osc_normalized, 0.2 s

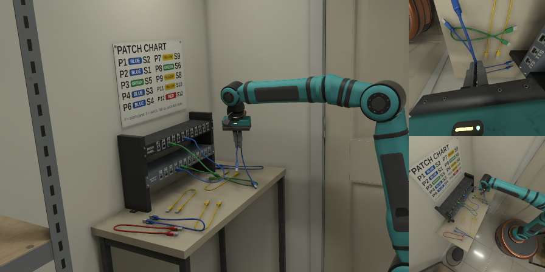R 741 -15 163, 7 -19 -98, 93 36 0, 4. Camera -175 1374 599, 60 -76 -23, -79 -61 -6

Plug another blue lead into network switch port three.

[-0.035, -0.040, 0.030, 0.000, 0.001, -0.264, 1.00]
